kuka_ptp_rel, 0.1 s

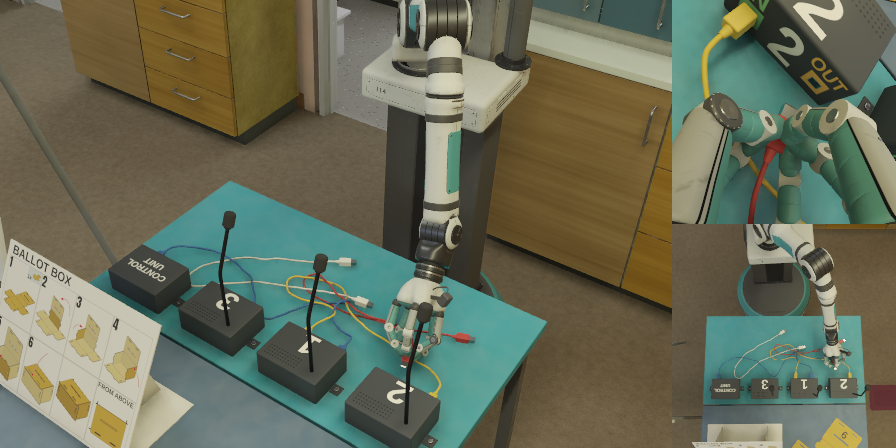R joints -33 59 98 38 -27 89, 679 315 828, 72 13 -68, -4 -97 -23, 8, tips 0 -11 140, 7 -3 138, 6 8 140, -4 15 142, -12 -11 142. Torso joints 741. Base. Camera 1689 801 2053, -65 -42 -63, -54 84 -1

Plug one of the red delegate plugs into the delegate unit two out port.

PTP_REL {A1 -0.66, A2 0.97, A3 -2.11, A4 7.47, A5 -0.58, A6 -4.19}
GRIP(0.0)
